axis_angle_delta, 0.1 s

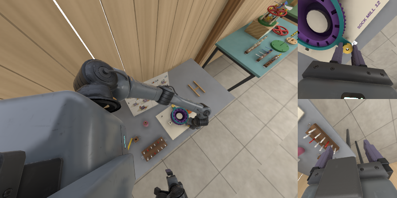R 253 -197 220, 0 0 -100, 0 -100 0, 94. L 527 106 86, 0 0 -100, 78 -63 0, 28. Base. Head 80 68. Camera 170 56 955, 6 37 -93, 98 -17 0

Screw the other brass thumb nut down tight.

right position: 0.0 0.0 0.0
left position: 0.1 0.1 0.0; rotation: 0.00 0.00 -1.00 28.2; gripper: 0.0
base: 0.0 0.0 0.0
head: -0.1 0.0
